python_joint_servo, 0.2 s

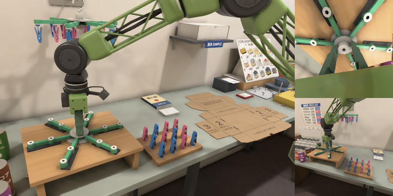R joints -9 47 73 0 60 162, 1010 145 114, 0 0 -100, -45 89 0, 39. Torso joints 553. Base. Camera 751 712 497, 8 -92 -40, -99 -11 7
arm.servo_j([-0.150, 0.826, 1.270, 0.003, 1.042, 2.824])
arm.gripper.move(0.039)
torso.move(0.553)
base.move(0.000, 0.000, 0.000)

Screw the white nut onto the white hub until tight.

arm.servo_j([-0.150, 0.827, 1.270, 0.003, 1.042, 2.675])
